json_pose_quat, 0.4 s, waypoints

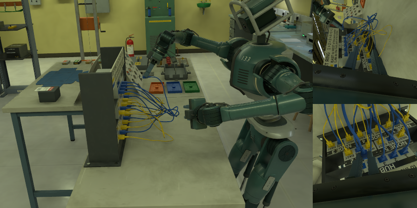R 545 -152 1162, 55 11 -83, 9 98 19, 13. L 429 246 1114, 20 -93 -30, 0 31 -95, 30. Base. Camera 696 1397 1615, -12 -92 -37, -99 14 -3
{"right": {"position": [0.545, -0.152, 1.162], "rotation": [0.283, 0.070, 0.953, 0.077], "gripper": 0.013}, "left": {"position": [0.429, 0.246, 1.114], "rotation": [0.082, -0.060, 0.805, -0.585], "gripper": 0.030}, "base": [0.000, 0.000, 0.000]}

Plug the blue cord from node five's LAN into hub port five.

{"right": {"position": [0.596, -0.184, 1.147], "rotation": [0.282, 0.067, 0.957, -0.020], "gripper": 0.000}, "base": [0.000, 0.000, -0.001]}
